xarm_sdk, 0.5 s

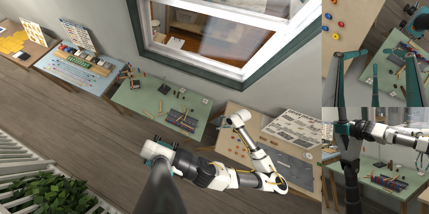R 439 -406 240, 0 1 -100, 0 100 1, 55, tips 0 -34 199, 29 17 199, -29 17 199. Base. Camera 29 -8 1219, 35 16 -92, 39 -92 -1
arm.set_servo_cartesian([439.0, -405.7, 240.4, 179.6, -0.1, 180.0])
arm.set_gripper_position(266)
arm.move_thumb(0.0, -33.5, 199.3)
arm.move_index(29.5, 16.8, 199.1)
arm.move_middle(-29.4, 16.8, 199.1)
base.move(0.0, 0.0, 0.0)

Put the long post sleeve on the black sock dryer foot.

arm.set_servo_cartesian([438.9, -400.9, 242.6, 179.9, -0.1, 180.0])
arm.set_gripper_position(270)
arm.move_thumb(0.0, -33.8, 199.4)
arm.move_index(29.9, 17.2, 199.2)
arm.move_middle(-29.9, 17.2, 199.2)
base.move(60.0, 121.3, -1.6)
